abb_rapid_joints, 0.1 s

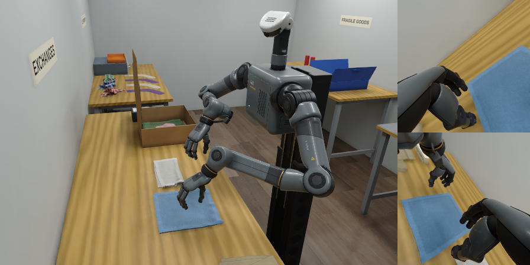R joints 33 53 -68 144 18 -79 63, 380 -21 210, -3 0 -100, 88 48 -3, 49, tips 17 14 124, 26 79 125, 6 79 124, -15 79 121. L joints -1 50 -38 128 6 -69 57, 464 197 123, 0 0 -100, -100 -2 0, 49, tips 17 -14 124, 26 -79 124, 6 -79 124, -15 -79 121. Torso joints 763. Base. Camera 690 1153 860, -23 -88 -41, -97 25 1
T_ROB_R: MoveAbsJ [32.9,52.8,-68.1,143.9,18.0,-79.0,62.6], vmax, fine, tool0;
T_ROB_R: g_MoveTo 48.6;
T_ROB_R: Set_thumb [17.0,13.9,123.8];
T_ROB_R: Set_index [26.5,78.9,124.8];
T_ROB_R: Set_middle [5.6,79.1,124.5];
T_ROB_R: Set_ring [-15.5,79.3,120.9];
T_ROB_L: MoveAbsJ [-0.8,49.5,-37.8,127.5,5.7,-69.1,57.4], vmax, fine, tool0;
T_ROB_L: g_MoveTo 48.7;
T_ROB_L: Set_thumb [17.0,-13.9,123.9];
T_ROB_L: Set_index [26.5,-79.2,124.4];
T_ROB_L: Set_middle [5.6,-79.0,124.5];
T_ROB_L: Set_ring [-15.5,-79.1,120.9];
Set_torso [763.0];
Set_base [0.0,0.0,0.0];

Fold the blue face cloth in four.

T_ROB_R: MoveAbsJ [32.9,52.8,-68.1,143.8,18.0,-78.9,62.6], vmax, fine, tool0;
T_ROB_R: g_MoveTo 48.4;
T_ROB_R: Set_thumb [17.1,14.0,123.9];
T_ROB_R: Set_index [26.2,79.4,124.9];
T_ROB_R: Set_middle [5.6,79.8,124.8];
T_ROB_R: Set_ring [-15.1,78.4,120.8];
T_ROB_L: MoveAbsJ [-0.5,49.2,-37.9,127.4,6.0,-69.3,57.2], vmax, fine, tool0;
T_ROB_L: g_MoveTo 48.8;
T_ROB_L: Set_thumb [17.1,-13.6,123.6];
T_ROB_L: Set_index [26.8,-80.1,124.4];
T_ROB_L: Set_ring [-15.8,-78.5,121.6];
